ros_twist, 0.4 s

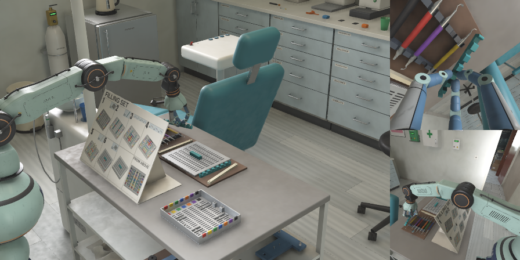R 749 -4 57, 23 8 -97, 92 31 24, 9, tips 0 -14 145, 10 7 144, -10 7 144. Base. Camera -467 -1635 1015, 56 70 -44, 77 -63 -3

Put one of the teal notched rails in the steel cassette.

twist: {linear: {x: -0.001, y: -0.001, z: 0.000}, angular: {x: 0.00, y: 0.00, z: 0.00}}
gripper: {position: 0.000}
thumb: {thumb_x: 0.000, thumb_y: 0.000, thumb_z: 0.000}
index: {index_x: 0.000, index_y: 0.000, index_z: 0.000}
middle: {middle_x: 0.000, middle_y: 0.000, middle_z: 0.000}
cmd_vel: {linear: {x: 0.000, y: -0.005}, angular: {z: 0.000}}
